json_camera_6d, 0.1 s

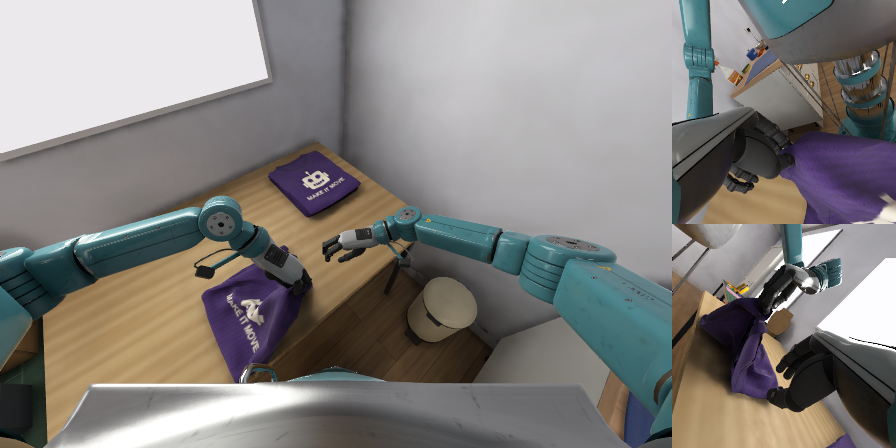R -2 96 632, -51 56 65, -86 -25 -45, 26, tips 15 26 124, 21 68 125, 4 67 125. L -104 145 518, 0 62 79, -96 -23 18, 0, tips 14 -43 122, 22 -57 125, 4 -56 124. Base. Head 0 52. Camera 688, 0 -62 -79
{"right": {"position": [-0.002, 0.096, 0.632], "rotation": [0.091, 0.785, -0.612, -0.855, -0.254, -0.452], "gripper": 0.026, "thumb": [0.015, 0.026, 0.124], "index": [0.021, 0.068, 0.125], "middle": [0.004, 0.067, 0.125]}, "left": {"position": [-0.104, 0.145, 0.518], "rotation": [-0.294, 0.751, -0.591, -0.956, -0.229, 0.185], "gripper": 0.000, "thumb": [0.014, -0.043, 0.122], "index": [0.022, -0.057, 0.125], "middle": [0.004, -0.056, 0.124]}, "base": [0.000, 0.000, 0.000], "head": [0.000, 0.908]}

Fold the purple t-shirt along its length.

{"right": {"position": [0.009, 0.099, 0.638], "rotation": [0.091, 0.786, -0.612, -0.851, -0.258, -0.458], "gripper": 0.026, "thumb": [0.015, 0.026, 0.124], "index": [0.021, 0.068, 0.125], "middle": [0.004, 0.068, 0.125]}, "left": {"position": [-0.094, 0.150, 0.544], "rotation": [-0.393, 0.723, -0.569, -0.920, -0.307, 0.245], "gripper": 0.000, "thumb": [0.021, -0.076, 0.103], "index": [0.019, -0.033, 0.113], "middle": [0.005, -0.045, 0.119]}, "base": [0.000, 0.000, 0.000], "head": [0.000, 0.908]}
